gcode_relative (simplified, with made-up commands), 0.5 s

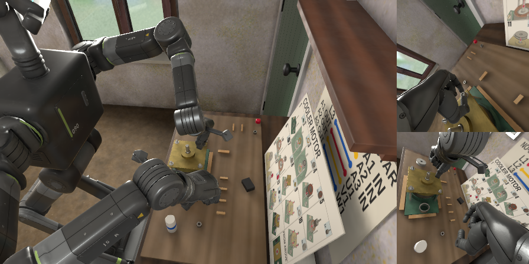R 476 -197 163, -1 -1 -100, 64 77 -1, 9, tips 18 30 106, 18 64 108, 6 43 74, -10 40 66, -21 39 60. L 453 54 105, -12 3 -99, -24 -97 0, 2, tips 18 -33 106, 18 -57 108, 7 -44 68, -10 -40 61, -21 -39 55. Base. Camera 546 -530 744, -13 70 -70, 99 15 -3

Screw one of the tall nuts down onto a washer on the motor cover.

T1 G91 G1 X-0.1 Y0.3 Z0.1 A0.0 B0.0 C0.0 S8.8
T2 G91 G1 X3.0 Y0.7 Z-0.3 A-0.3 B-0.3 C-53.6 S0.0
T2 M100 (middle) 0.1 -0.1 -3.0
T2 M100 (ring) 0.1 -0.9 -2.4
T2 M100 (little) -0.5 -1.2 -2.1
